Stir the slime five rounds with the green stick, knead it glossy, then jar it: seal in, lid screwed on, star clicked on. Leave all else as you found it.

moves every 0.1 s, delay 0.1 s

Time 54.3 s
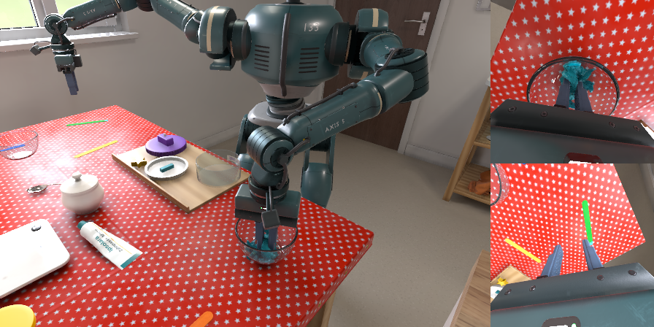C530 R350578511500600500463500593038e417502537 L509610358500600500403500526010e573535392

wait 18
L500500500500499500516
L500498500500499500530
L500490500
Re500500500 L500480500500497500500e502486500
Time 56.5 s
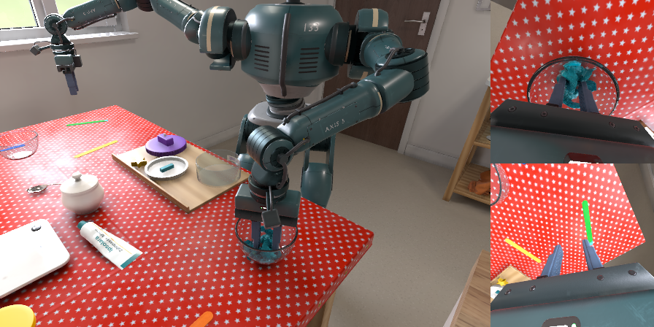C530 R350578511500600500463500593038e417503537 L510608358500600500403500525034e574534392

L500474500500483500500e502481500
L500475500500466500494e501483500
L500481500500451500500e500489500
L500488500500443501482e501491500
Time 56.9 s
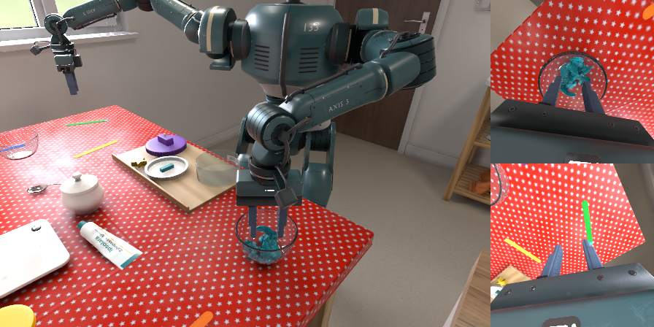C530 R350578511500600500463500593038e417502537 L509598358500600500402500482034e575527392

L500495500500440501500e499493500
L500500500500440500487e498495501
L500508500500443500500
L500512499500450500500
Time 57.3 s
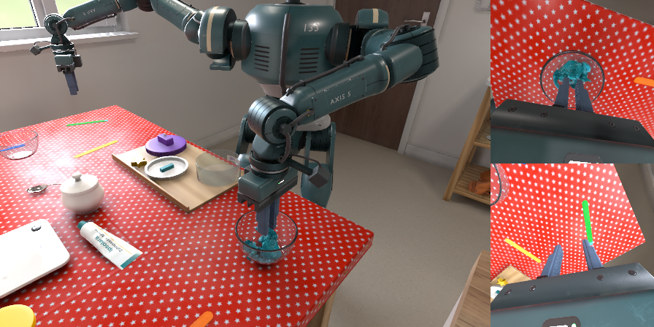C530 R350579511500600500463500593038e417503537 L509598358500600500449500414012e574526392

L500517500500469500500
L500520500500488500500e495508500
L500520500
L500515500
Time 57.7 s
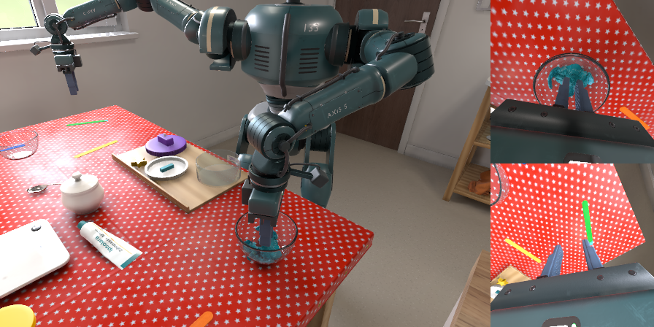C530 R350578511500600500463500593038e417503537 L509606358500600500475500403012e573529392

L500505501
L501494500500500500514
L501489500
L500490500500500500525
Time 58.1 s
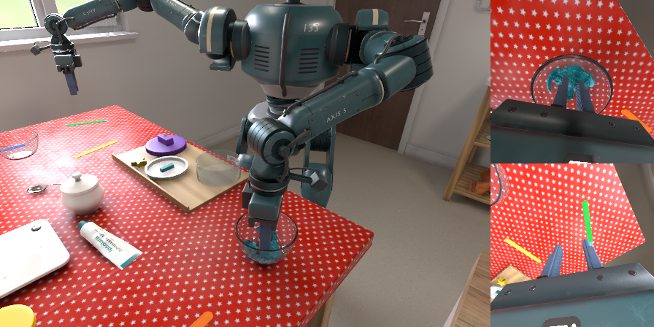C530 R350578511500600500463500593038e417503537 L510605358500600500475500403025e573529392

L499494500
L499497500500501500521
L500500500
L500502500500500500516
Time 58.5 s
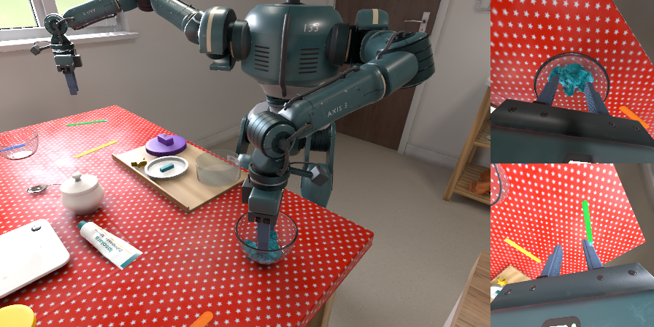C530 R350578511500600500463500593038e417503537 L509603358500600500474500403055e573528392

L500506500
L500509500500500500508
L501511500
L500511500500500500485
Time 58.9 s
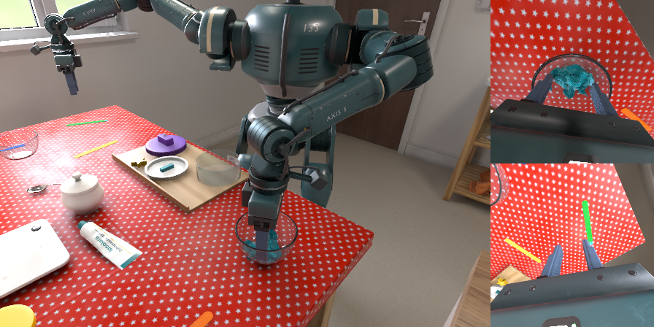C530 R350578511500600500463500593038e417503537 L509606358500600500475500403071e573530392

L500511500
L501512500500500500490
L501506500500500500490
L501505500500500500490
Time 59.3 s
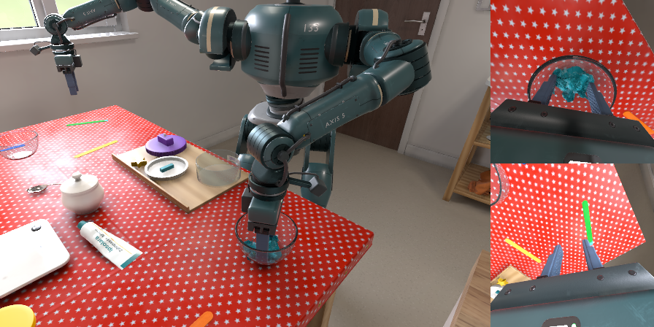C530 R350578511500600500463500593038e417503537 L509609358499600500475499403056e573531392

L501505500501500500490
L500503500500500500490
L500503500500500500490
L500502501500500500490
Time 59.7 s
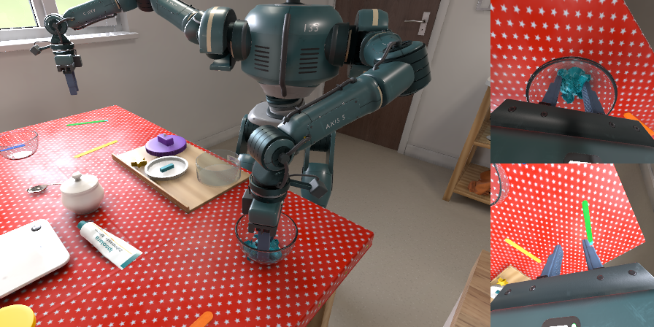C530 R350578511500600500463500593038e417503537 L509609358499600500475499403037e573532392

L501502501501500500490
hold
hold
L500502500500500499490
